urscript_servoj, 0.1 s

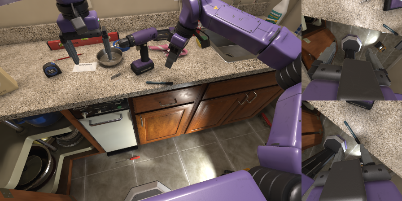R joints 112 47 81 84 78 107 136, 569 -218 149, 6 23 -97, 74 -66 -11, 50. L joints 147 3 37 68 11 -104 66, 537 73 242, 0 0 -100, 0 -100 0, 94. Torso joints 712. Camera 123 -18 506, 59 -14 -80, -24 -97 0
servoj([1.9559, 0.8245, 1.4188, 1.4645, 1.3693, 1.8660, 2.3703]) # right
rq_move(119) # right
servoj([2.5654, 0.0585, 0.6504, 1.1893, 0.1930, -1.8222, 1.1434]) # left
rq_move(0) # left
set_torso([0.712])

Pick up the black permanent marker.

servoj([1.8283, 0.7992, 1.4626, 1.4562, 1.4262, 1.6690, 2.1747]) # right
servoj([2.5655, 0.0584, 0.6507, 1.1890, 0.1940, -1.8231, 1.1441]) # left
